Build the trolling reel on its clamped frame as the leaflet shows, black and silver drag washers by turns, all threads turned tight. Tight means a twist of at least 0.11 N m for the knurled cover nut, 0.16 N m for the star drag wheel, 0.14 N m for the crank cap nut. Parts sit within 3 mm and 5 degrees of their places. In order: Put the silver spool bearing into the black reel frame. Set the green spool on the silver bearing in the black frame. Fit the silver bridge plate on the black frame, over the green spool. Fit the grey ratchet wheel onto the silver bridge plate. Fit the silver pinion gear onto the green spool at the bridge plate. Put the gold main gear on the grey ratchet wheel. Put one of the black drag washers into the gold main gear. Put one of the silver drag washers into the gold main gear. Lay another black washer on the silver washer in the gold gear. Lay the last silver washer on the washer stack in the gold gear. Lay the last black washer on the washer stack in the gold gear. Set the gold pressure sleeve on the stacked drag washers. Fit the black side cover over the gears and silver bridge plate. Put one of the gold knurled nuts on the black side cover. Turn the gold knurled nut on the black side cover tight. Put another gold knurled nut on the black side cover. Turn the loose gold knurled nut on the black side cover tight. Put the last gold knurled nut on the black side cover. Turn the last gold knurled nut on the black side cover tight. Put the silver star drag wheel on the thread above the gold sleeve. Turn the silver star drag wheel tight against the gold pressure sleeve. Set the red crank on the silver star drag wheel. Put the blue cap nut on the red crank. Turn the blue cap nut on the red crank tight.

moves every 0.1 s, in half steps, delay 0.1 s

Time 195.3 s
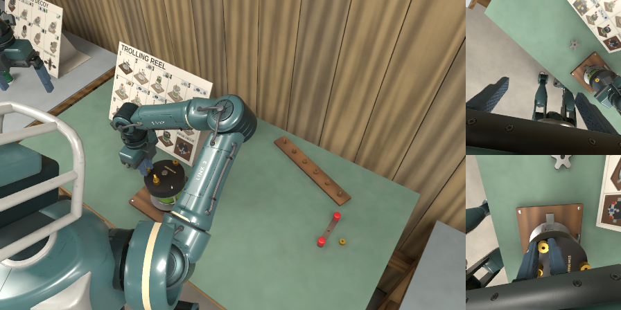C550 R427715414499600501563500578017e492635384 L363648428500600500599500489110e314613376

R504506499499622498500
R504506499499624498500
R504506499500624500500
R503504497500624500500e473466491
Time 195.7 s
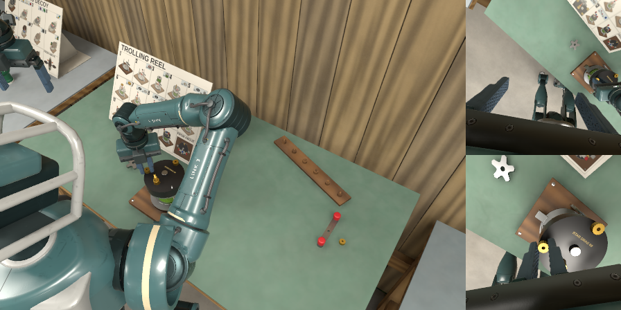C550 R428715414500600501600500501017e488629383 L363648428500600500599500489110e314613376

R503502497499626498500
R503498497499624498500
R504498499499624498500
R504498499499622498500e481480490
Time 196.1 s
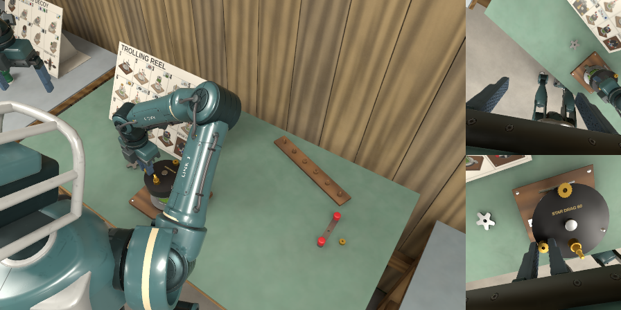C550 R428715414500600501563500423017e482622380 L363648428500600500599500489110e314613376

R504498499500626500500
R502498499502618499500
R502498499501574497500
R502498499499530498500
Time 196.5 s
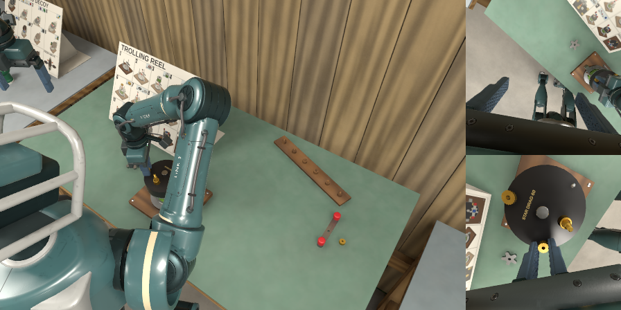C550 R428715414500600500485500401017e477618378 L363648428500600500599500489110e314613376

hold
hold
R500500500
hold
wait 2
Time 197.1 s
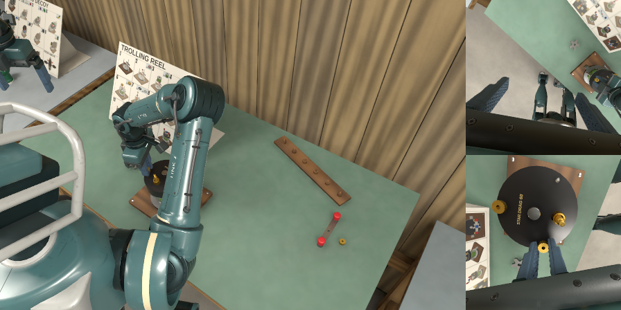C550 R428715414500600500480500402017e477618378 L363648428500600500599500489110e314613376

R502498499500452500510
R502498499498404501508
R502500499498384501500
R500502500498382501500
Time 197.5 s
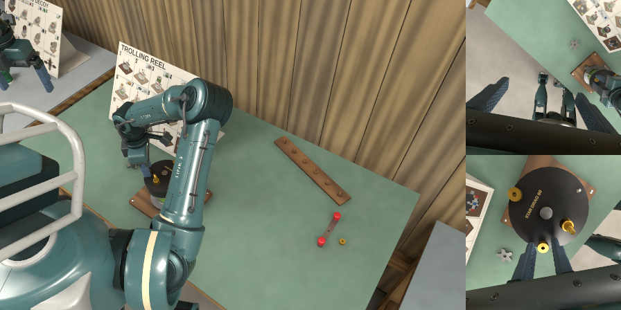C550 R428715414500600500533500406025e482622380 L364648428500600500599500489110e314613376

R500502500500380500500
R500500500500380500500
R500500500498382501500
R500500500498382501500e518528508
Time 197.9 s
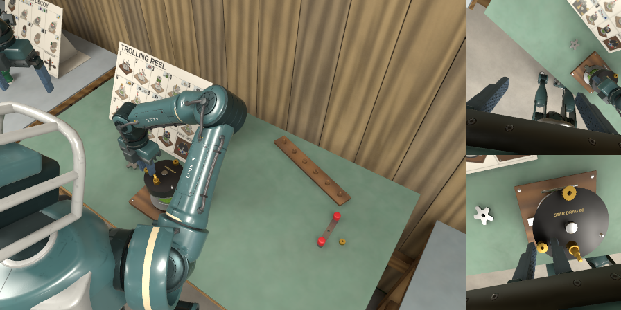C550 R428715413500600500593500464025e488629383 L363648428500600500599500489110e314613376

R500502500498380501500
R498502501500380500500
R498502501500382500500
R500500500498382501500e513522506
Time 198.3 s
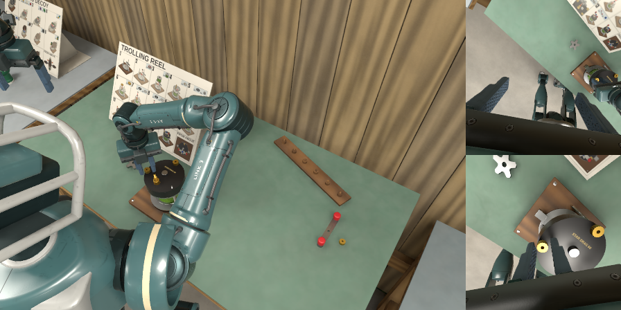C550 R428715414501600500587499549025e492635385 L363648428500600500599500489110e314613376

R500500500498382501500
R500500500500382500500
R499502498500380500500
R500502500498380501500e508522505
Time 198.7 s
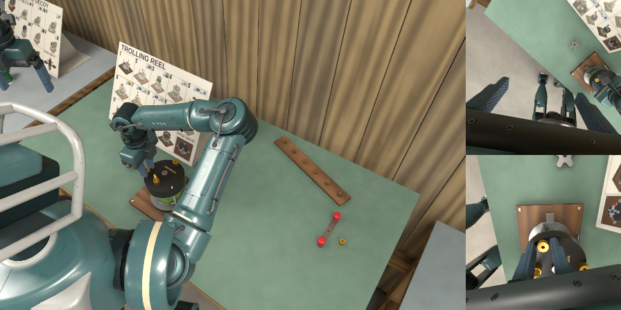C550 R428715413500600501520499598025e494641386 L363648428500600500599500489110e314613376

R500500500498382501500
R498498501500384500500
R500500500500382500500e505516502
R500500500500382500500
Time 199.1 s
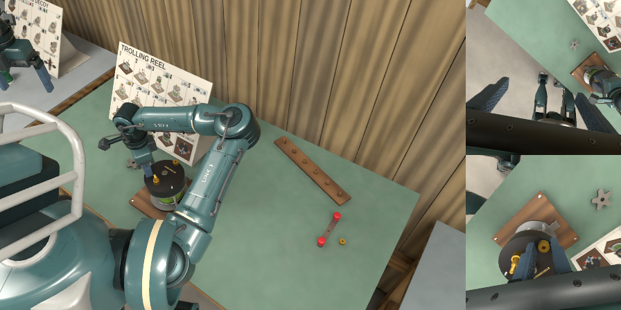C550 R428715414500600500439500579025e496644387 L363648428500600500599500489110e314613376

R500500500498380501500
R500500500497380499500
R500500500500382500500e501512504
R500500500500382500500
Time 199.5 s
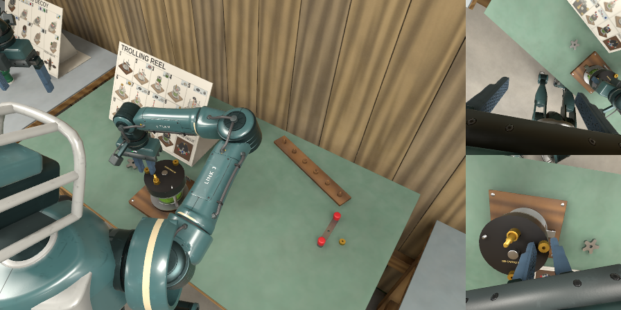C550 R428715414500600500400500504025e497648387 L364648428500600500599500489110e314613376

R500500500500382500500
R500502500500390500500
R500500500500430500500
R500500500499472498500
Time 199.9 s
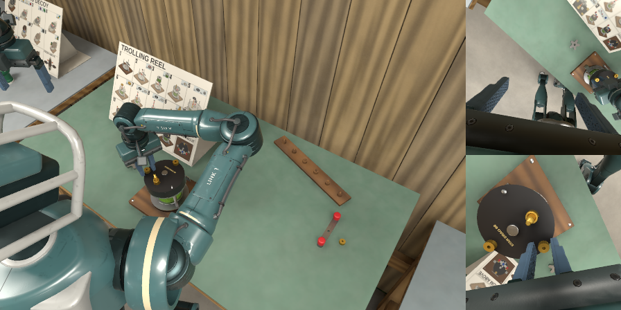C550 R428715413500600500422500437025e498651388 L363648428500600500599500489110e314613376

hold
hold
R500500500500550500488e497490499
R500500500500598500500
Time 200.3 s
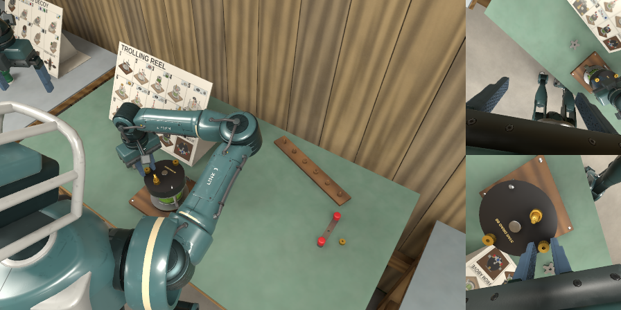C550 R428715414500600500416500446024e497651388 L363648428500600500599500489110e314613376

R500500500500618500500e497482497
R500502500502618499500
R501502502502620499493
R501502502503620501500e496482495
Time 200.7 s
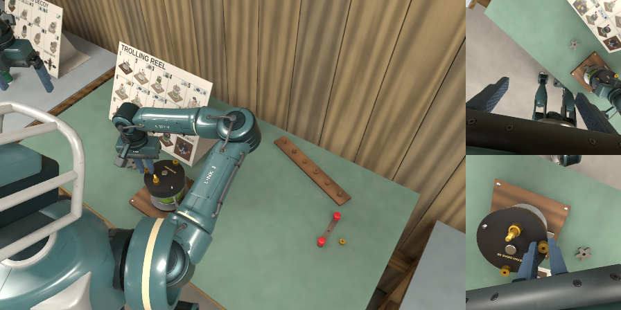C550 R428715413501600500404501528017e496647388 L363648428500600500599500489110e314613376

R501502502503620501504
R503502501502620499500
R503502501500620500500e492480496
R503502501500620500500
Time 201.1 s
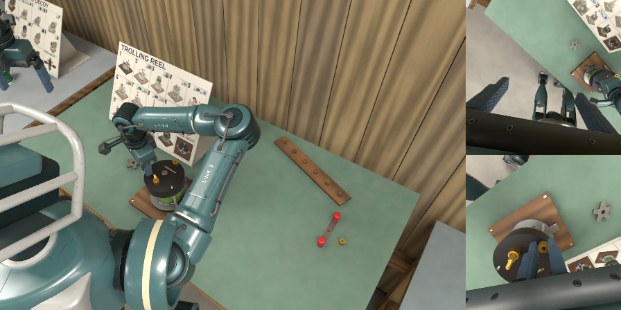C550 R428715414500600500459500591017e495643387 L363648428500600500599500489110e314613376

R502502499502620499500
R502502499502620499500
R502502499500620500500e490474495
R502502499500618500500
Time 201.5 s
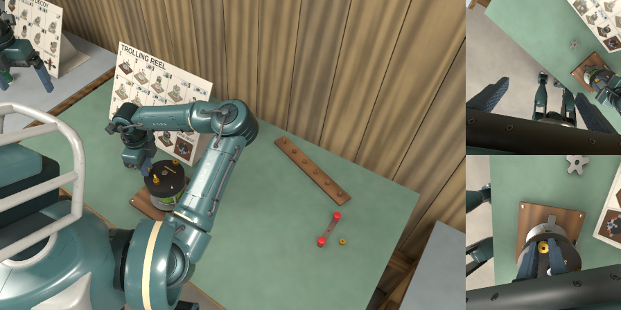C550 R427715414500600500544500590017e493639386 L363648428500600500599500489110e314613376

R504502499499618498500
R504502499499620498500
R504502499501620497500e484470491
R502502499502620499500
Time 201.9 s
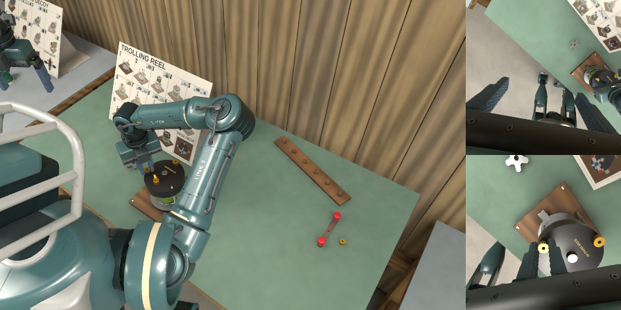C550 R428715414500600500597500524017e491634384 L363648428500600500599500489110e314613376

R501502497499618498500
R501502497499618498500e478468491
R501502497500620500500
R501502497502620499500
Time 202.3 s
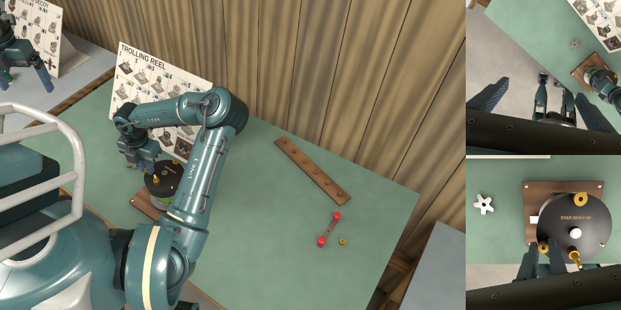C550 R428715414500600500581500442017e487628382 L363648428500600500599500489110e314613376

R501502497500620500500
R502502499500620500500
R502502499499620498500
R502502499499610498500e461466487
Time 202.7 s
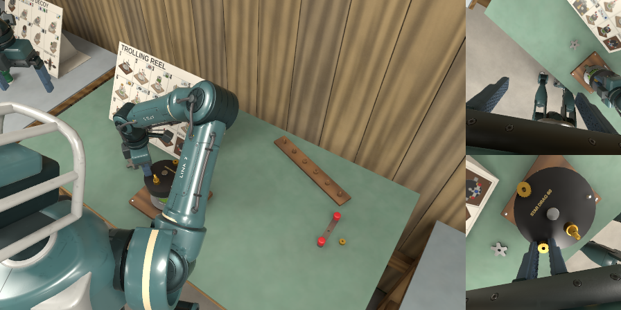C550 R428715414500600500508500400017e481621380 L363648428500600500599500489110e314613376

R502502499500572500500
hold
R502502499500504500500
hold
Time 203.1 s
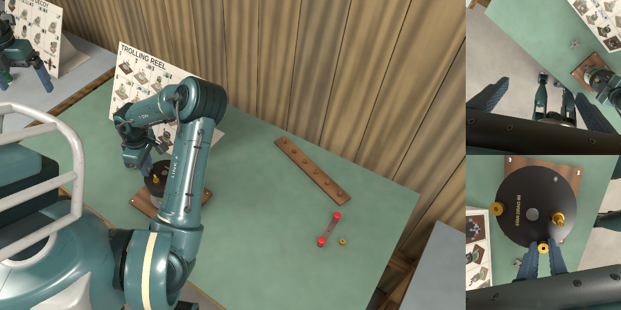C550 R428715414499600500476500403017e478618378 L363648428500600500599500489110e314613376

R500500500500500500500
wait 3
R502502499499450498510
R502502499499400498508
R500500500500382500500
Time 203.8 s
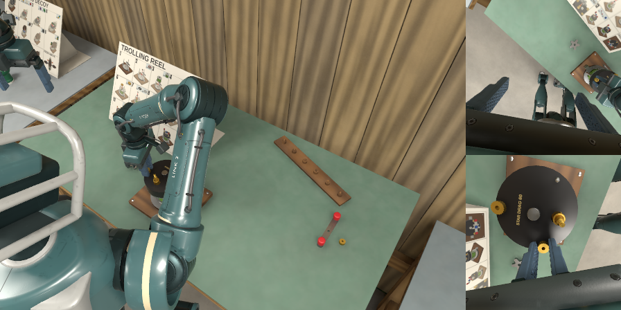C550 R428716413500600500499500400026e481621380 L363648428500600500599500489110e314613376

R500500500500380500500
R500500500498380501500
R500500500498378501500
R501500502500378500500
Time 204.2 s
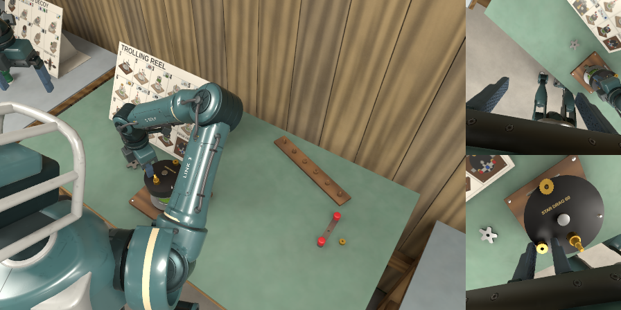C550 R428716413500600500576500435025e487628383 L363648428500600500599500489110e314613376

R500500500500378500500e516526509
R498500501500380500500
R498500501498380501500
R500502500498380501500
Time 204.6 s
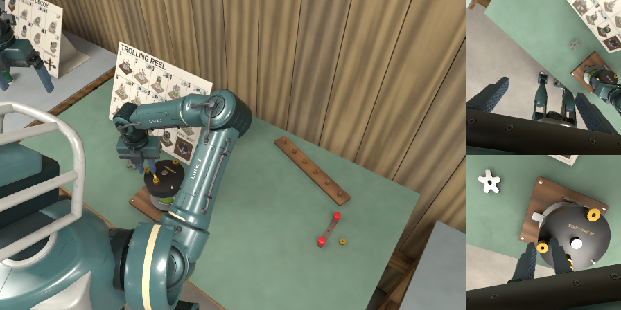C550 R428716414500600500598500518025e491634384 L363648428500600500599500489110e314613376

R500500500500380500500e510520505
R499500498500378500500
R500500500500380500500
R500500500498380501500
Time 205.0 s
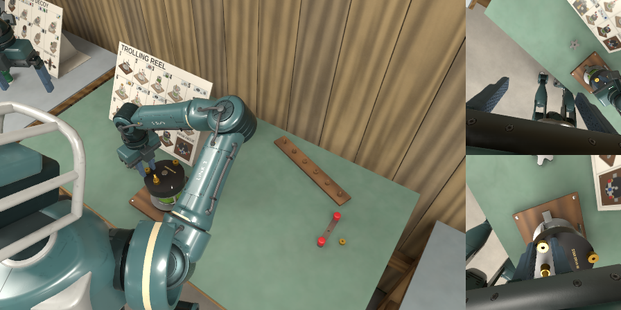C550 R428716413500600500549500587025e494639386 L363648428500600500599500489110e314613376

R500500500498378501500
R500500500500380500500e505514502
R500500500500380500500
R500500500500380500500
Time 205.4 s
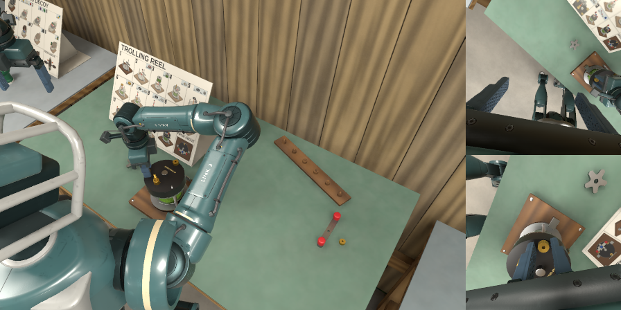C550 R428716414500600500464500593025e495644386 L363648428500600500599500489110e314613376

R500502500500378500500
R500502500499378498500
R500500500499380498500e501512504
R498500501498380501500
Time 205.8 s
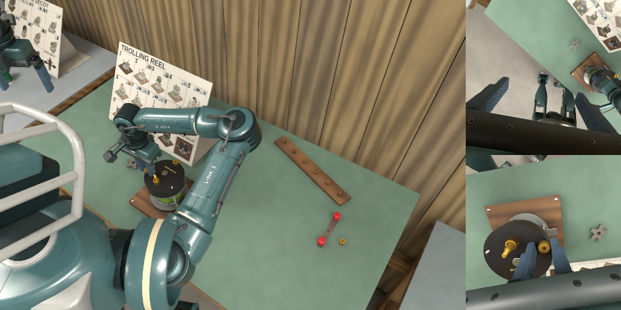C550 R428716414500600500405500532025e496648387 L363648428500600500599500489110e314613376

R498500501498378501500
R500500500500378500500
R500500500500388500500e503510501
R499500498500428500500
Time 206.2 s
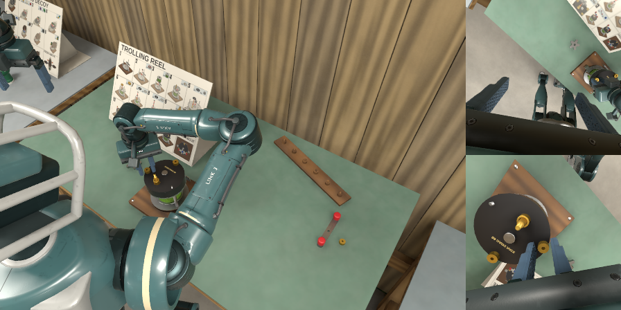C550 R428716414500600500415500448025e497651388 L363648428500600500599500489110e314613376

R500500500499472498500
hold
hold
R500500500500550500488
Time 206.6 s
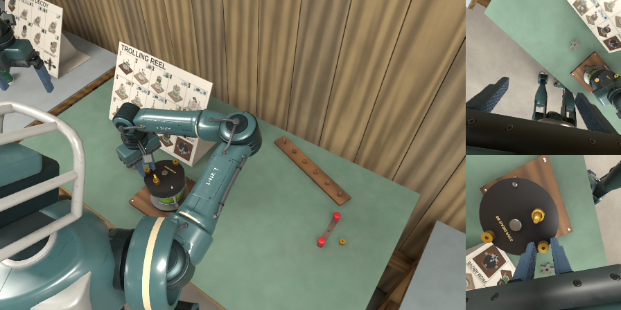C550 R428716414500600500428500430025e497651388 L363648428500600500599500489110e314613376

R500500500501598502500
R500500500501620502500e499484496
R500500500500622500492
R500500500499620498500
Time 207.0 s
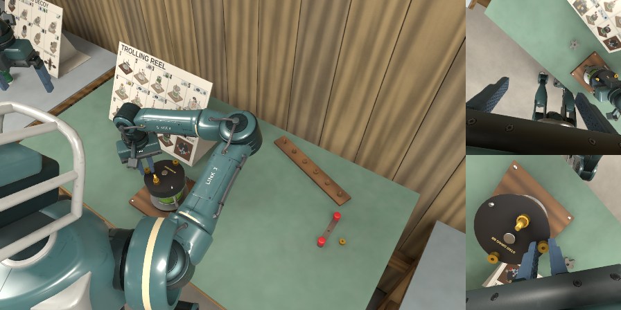C550 R428716414500600500400500491017e497649388 L363648428500600500599500489110e314613376

R500500500500620500500e495484498
R500500500502620499500
R502500499502622499500e494478496
R502500499502622499500
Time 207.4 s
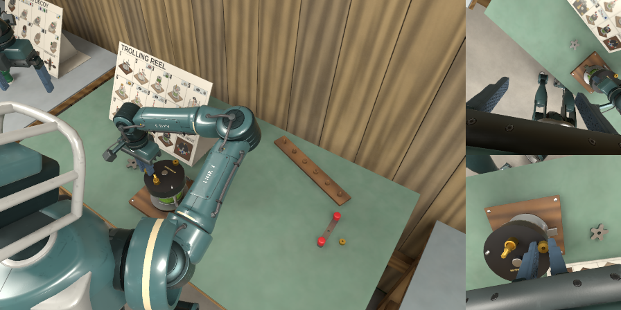C550 R428716414500600500429500571017e496645387 L363648428500600500599500489110e314613376

R502502499500620500500
R502502499500620500500e492478495
R502502499500622500500
R502502499501622497500
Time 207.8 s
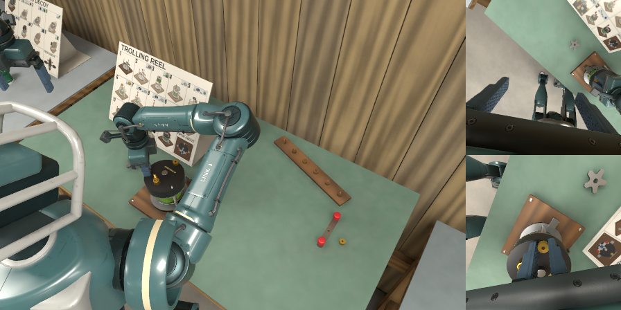C550 R428716414499600500508500600017e494641386 L363648428500600500599500489110e314613376

R502502499501622497500
R502502499500622500500e487474494
R502502499500622500500
R502502499500622500500
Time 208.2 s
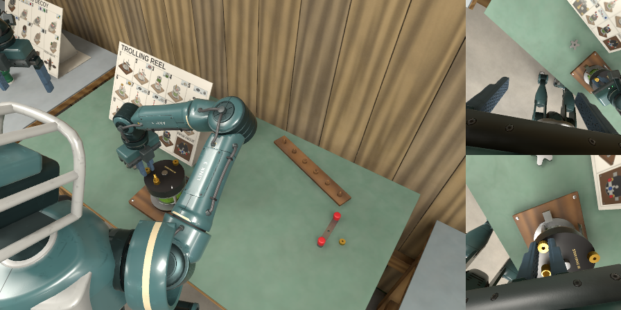C550 R428716414499600500583501556017e492636385 L363648428500600500599500489110e314613376

R502502499501620497500
R502502499501620497500
R502502499499620498500e478468491
R502502499500620500500
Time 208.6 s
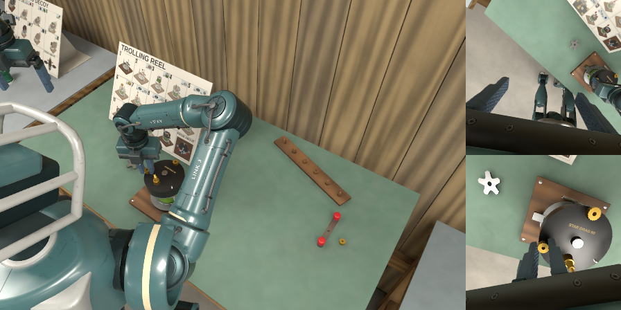C550 R428716414500600500596500473017e489630383 L363648428500600500599500489110e314613376

R502502499500622500500
R502502499499622498500
R502502499499622498500
R502502499501620497500
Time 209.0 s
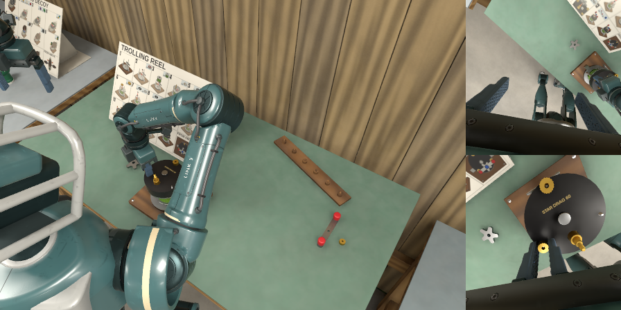C550 R427716414499600500539500408017e484624381 L363648428500600500599500489110e314613376

R502502499501612497504e463464486
R504502499500572500500
R502502499500528500500
hold
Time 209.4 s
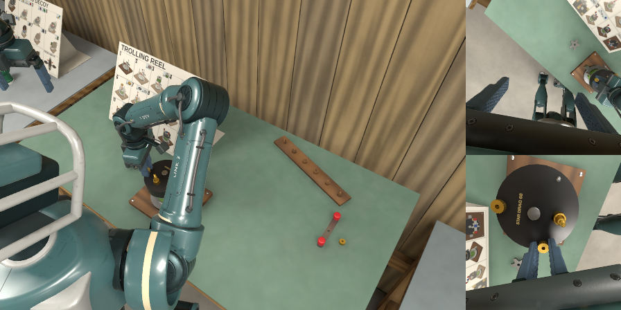C550 R427716414499600500476500403017e479619379 L363648428500600500599500489110e314613376

hold
hold
hold
R502502499499450498510
R502502499499400498508
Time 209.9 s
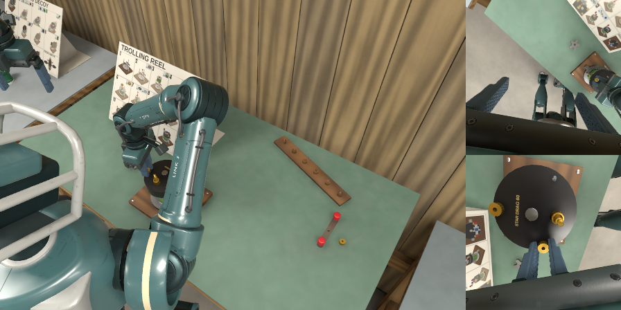C550 R428716414500600500486500401017e480620379 L363648428500600500599500489110e314613376

R502502499498376501500
R500500500498378501500
R498498501500378500500
R498498501500378500500
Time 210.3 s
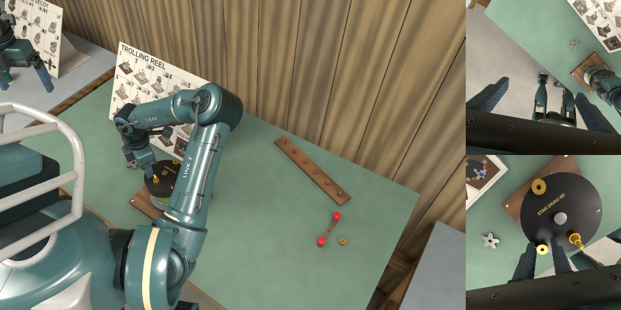C550 R428716413500600500568500427025e486627382 L363648428500600500599500489110e314613376

R500500500498378501500e521528510
R501500502498380501500
R498500501500378500500
R500500500500378500500
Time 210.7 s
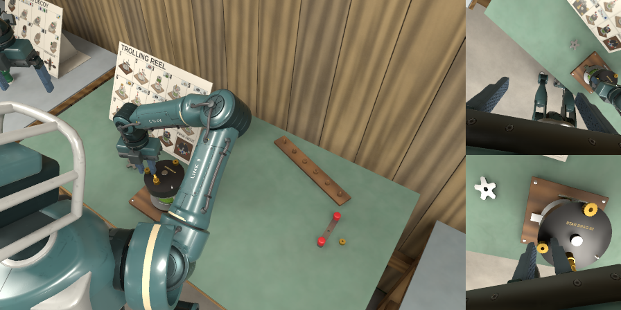C550 R428716414500600500600500508025e490634384 L363648428500600500599500489110e314613376

R500500500498380501500
R500502500498378501500e512522504
R500502500500380500500
R499500498500378500500
